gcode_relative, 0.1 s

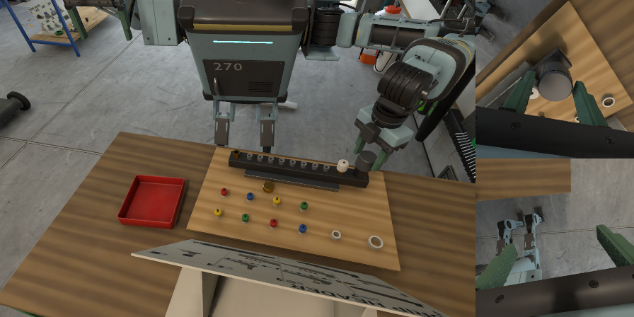R 253 -350 324, 0 0 -100, 0 -100 0, 110. L 462 327 124, 0 0 -100, 87 49 0, 53. Base. Camera 942 42 629, -67 -5 -74, -7 100 -1

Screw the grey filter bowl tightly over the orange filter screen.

T2 G91 G1 X0.0 Y0.0 Z0.0 A0.0 B0.0 C0.1 S14.0
